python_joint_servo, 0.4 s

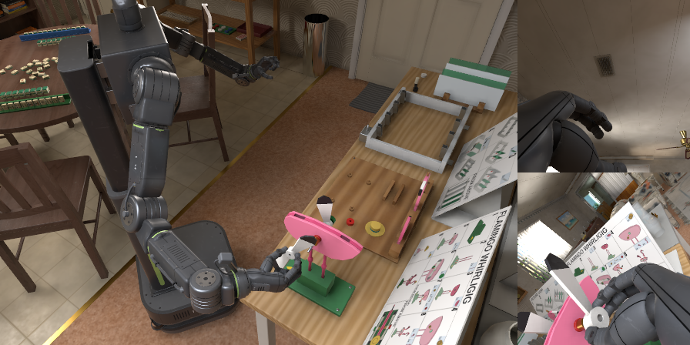R joints -27 27 74 81 111 -69 17, 258 -622 243, 80 60 -6, 59 -79 -16, 16, tips 13 24 104, 20 54 105, 5 53 105, -8 35 47, -18 35 43. L joints 36 46 -70 67 32 73 64, 519 182 221, 22 -97 0, -44 -10 -89, 36, tips 13 -15 105, 20 -64 106, 5 -64 106, -8 -34 55, -18 -33 50. Torso joints 827. Base. Camera 62 -1070 981, 21 69 -70, 94 -33 -4
right.servo_j([-0.463, 0.469, 1.284, 1.422, 1.941, -1.206, 0.301])
right.gripper.move(0.016)
right.move_thumb(0.013, 0.024, 0.104)
right.move_index(0.020, 0.054, 0.105)
right.move_middle(0.005, 0.053, 0.105)
right.move_ring(-0.008, 0.035, 0.047)
right.move_little(-0.018, 0.035, 0.043)
left.servo_j([0.637, 0.807, -1.229, 1.171, 0.565, 1.278, 1.111])
left.gripper.move(0.036)
left.move_thumb(0.013, -0.015, 0.105)
left.move_index(0.020, -0.064, 0.106)
left.move_middle(0.005, -0.064, 0.106)
left.move_ring(-0.008, -0.034, 0.055)
left.move_little(-0.018, -0.033, 0.050)
torso.move(0.827)
base.move(0.000, 0.000, 0.000)

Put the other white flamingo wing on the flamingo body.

right.servo_j([-0.371, 0.498, 1.215, 1.302, 1.939, -1.184, 0.274])
right.gripper.move(0.002)
right.move_thumb(0.014, 0.034, 0.101)
right.move_index(0.019, 0.047, 0.103)
right.move_middle(0.005, 0.048, 0.103)
left.servo_j([0.636, 0.808, -1.229, 1.174, 0.566, 1.279, 1.110])
left.move_thumb(0.014, -0.015, 0.105)
left.move_index(0.020, -0.063, 0.105)
left.move_little(-0.017, -0.033, 0.049)
